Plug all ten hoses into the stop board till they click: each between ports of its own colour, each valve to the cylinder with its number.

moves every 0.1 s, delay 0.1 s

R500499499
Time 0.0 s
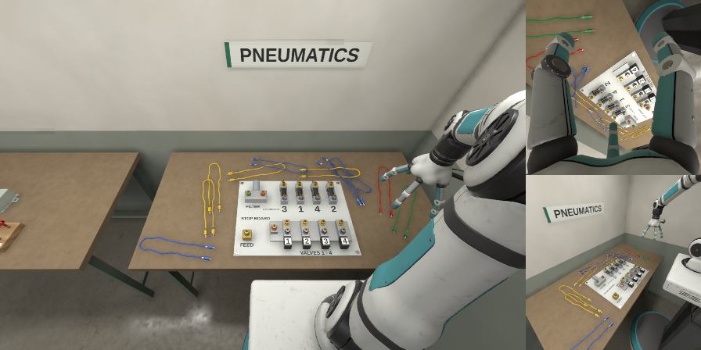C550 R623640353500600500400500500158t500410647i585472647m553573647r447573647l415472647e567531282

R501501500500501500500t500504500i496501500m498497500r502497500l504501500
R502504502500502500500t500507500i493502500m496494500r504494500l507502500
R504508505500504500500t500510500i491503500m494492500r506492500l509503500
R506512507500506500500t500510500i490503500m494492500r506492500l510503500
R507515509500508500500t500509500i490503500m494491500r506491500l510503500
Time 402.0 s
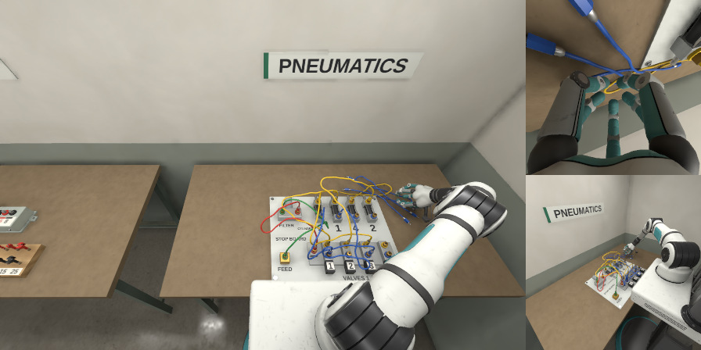C550 R668714397470581551459441570031t500476646i522493646m513519646r487519647l478493647e620607314

R504482496498500498500i501500500
R510482493489497491500
R514488491480493483500
R516491493475491479500
R515494494473491479500
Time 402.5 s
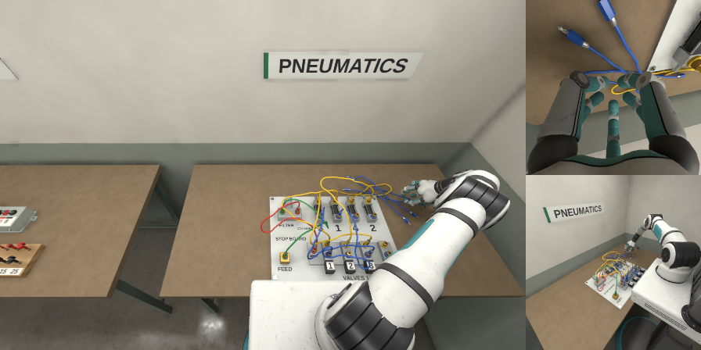C550 R674708394482593531446464576032t500476646i523492646m514520647r486520647l477493647e617600316

R514495494474491482500
R513496493478492485500
R510497494485495489500
R506497496491498494500
hold
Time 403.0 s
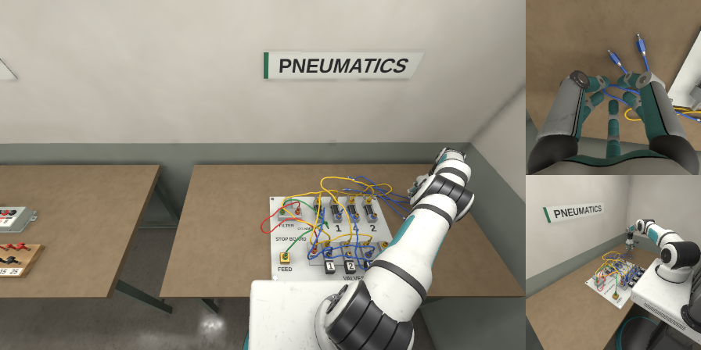C550 R682707389507600493432510573032t500476646i523492646m514520647r486520647l477493647e611609324

R500499498499500499500
hold
hold
hold
R498506495500499500500
R499513490500498500500
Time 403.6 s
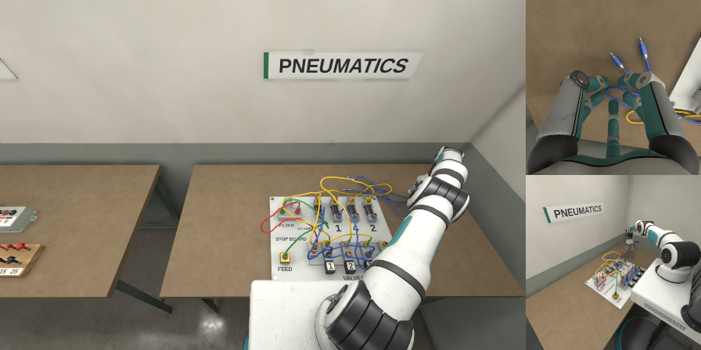C550 R683706389508599491432512573032t500476646i523492646m514520647r486520647l477493647e611612325

R500519485500497500500
R499523483500496500500
R499526485500497500500
R499526489500498500500
R499521493
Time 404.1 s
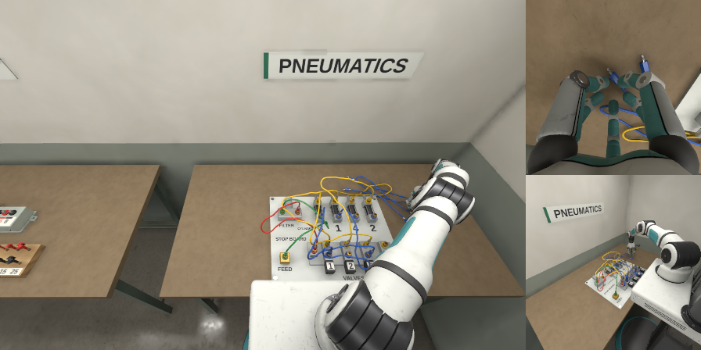C550 R683718383509599491428512569032t500476646i523492646m514520647r486520647l477493647e612612323

R499514497
R499508499
R498505499
R499503499
hold
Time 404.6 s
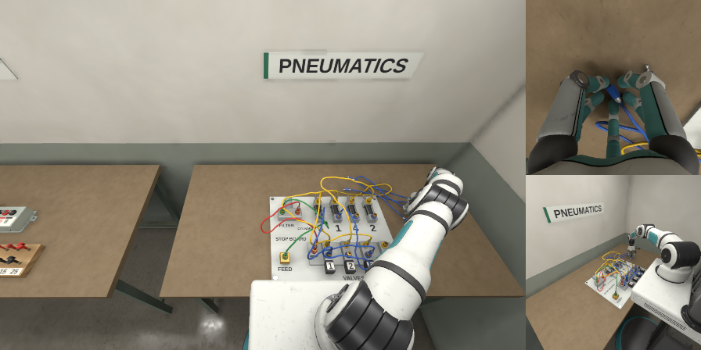C550 R683726381509599491428512568032t500476646i523492646m514520647r486519647l477493647e613617323

Rr499501500
Rt500503500i497501500m498498500r501497500l504501500
Rt500505500i496502500m497497500r502496500l505502500
Ri496502500m497497500l506502499
Rt500505500i495502500m498497501r502497501l506502500
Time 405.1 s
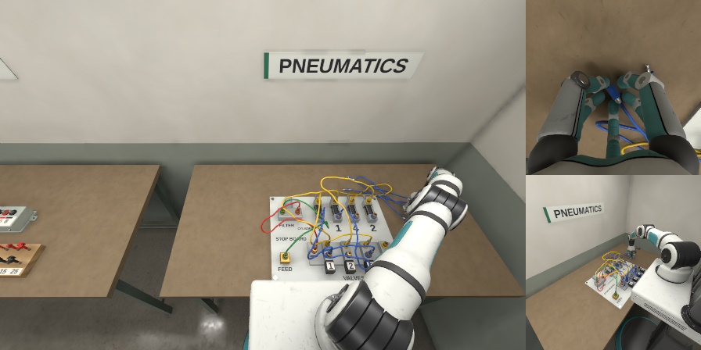C550 R683726381509599492428512568028t500477647i521493647m513518646r487517646l479493647e613618323

R498502498t500506500i495501500m498497501r502497501l505501500
Ri495501500m501501500r500501500l505501500
Rt500502499i495501500l506502500
Ri495502499l506502499
R498503499500500500500i495502500l503501500
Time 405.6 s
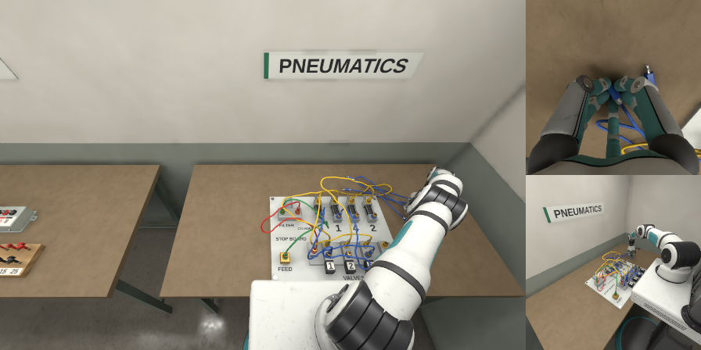C550 R683726381509599492428512568024t500481648i515495647m512517647r489516647l487496647e613618323

Rt500505498i497501498m498497499r502497499l504501497
Rt500509497i492502495m495494497r504493497l508503495
Rt500512495i488504492m493490494r507490494l513504492
R498501498r507490494
R497498499
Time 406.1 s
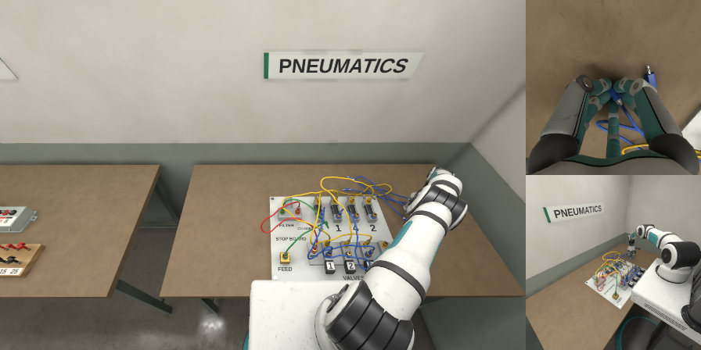C550 R683726381509599491428513568022t500482647i513496646m512516646r489515646l488497647e613618323

R497495499i489502494m493491495r507492495l512502493
R498493499i488501494m492492495
R499490499
R499490499
R499492499t500505497i492500496m493496497r506497497l509499496
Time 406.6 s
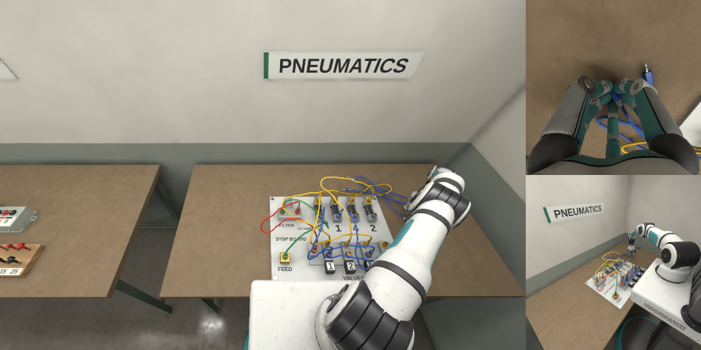C550 R683724381509599491428512568018t500484646i513497646m512514645r489513645l489498646e612614323

Ri492499496
Rr507497497
Rl509499495
hold
R499498499t500510495i485501492m488490492r511491493l516501491
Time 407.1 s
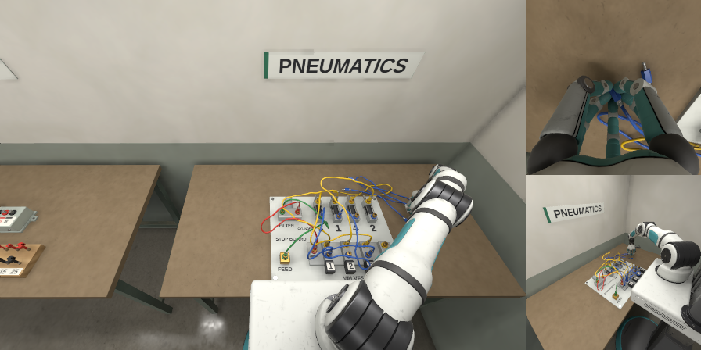C550 R683722381509599491428512568019t500484646i513497646m512515646r489514646l489497646e612613323

R499496499t500516490i477504485m483483485r517484486l524503484
R499495499t500519488i474505482m481481482r518482483l527504481
R499495498
R499493498r518483483
R499489499r518484484
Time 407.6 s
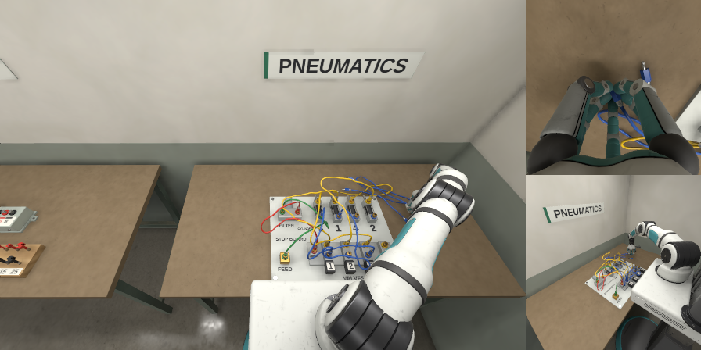C550 R683721381509599491428512568016t500485646i512497646m511513645r490512645l490497646e612612323

R499486499i475504482
R499483499
R499483499
R499486499
R499491499m481483484r519484484
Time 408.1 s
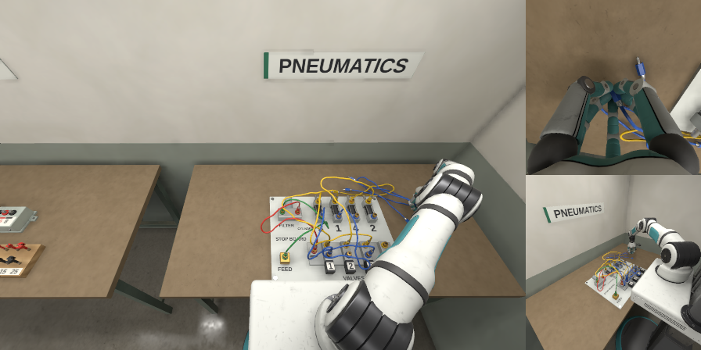C550 R683714381509599492428512568016t500485646i512497645m511513645r490512645l490497646e612606322

R499495499
hold
Rt500520487i472504480m478480480r521482480l529504478
Rt500523484i469505476m477478476r523479477l532505474
Rt500519487i474503482m479481481r521483481l528503480
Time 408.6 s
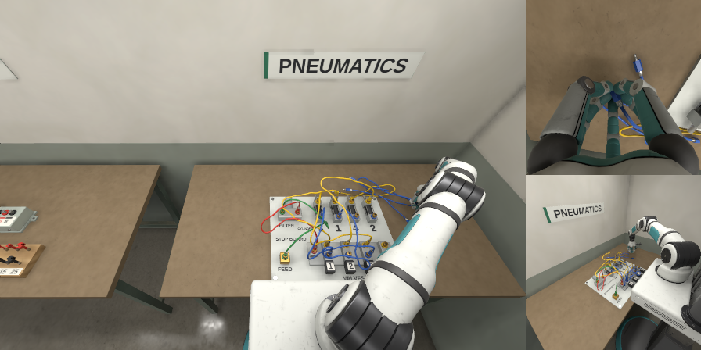C550 R683712381509599491428512568015t500486646i512497645m511513645r490512645l490497646e612604322

Rt500513492i481500489m483488488r517489488l520500487
Rt500510495i486498493m485492492r515494492l515498492
Rt500507496i490497495m487495494r512496494l512497494
Rt500506497i492497496m490497495r509498496l509497496
Rt500505497i494498497m492498496r507499497l507497497
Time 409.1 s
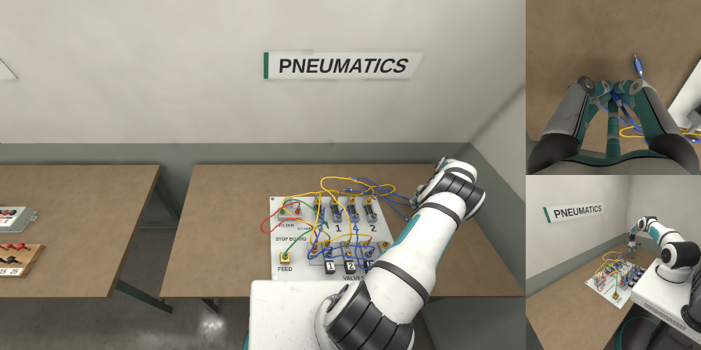C550 R683712381509599491428512568017t500485646i513496646m511514645r490513645l490497646e612604322

Rt500504498i495499498m493499497r506499498l506498497
Rt500510494i486502492m488491492r511492492l515501491
Rt500518488i475506482m481480482r518482483l526505481
Rt500525482i466509472m476473472r523474473l534508471
Rl534508471
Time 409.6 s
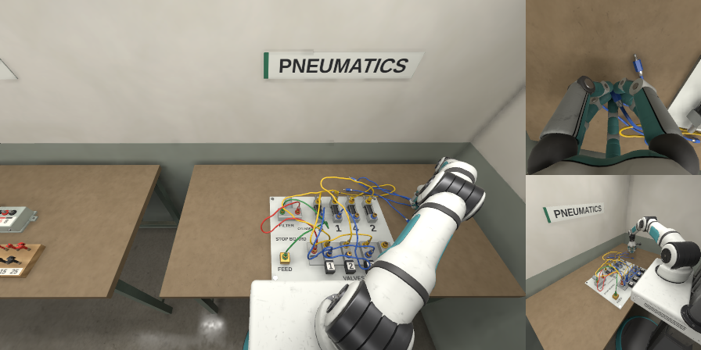C550 R683712381509599491428512568014t500488644i511496645m511513644r490512644l491497645e612604322

Rt500519486i470508475m477478475r523479476l532507472
Rm477479476l532507473
hold
Ri470507475m476479476r524479476l532506473
hold
R497495499t500526478i461510461m472471462r528472462l541509457
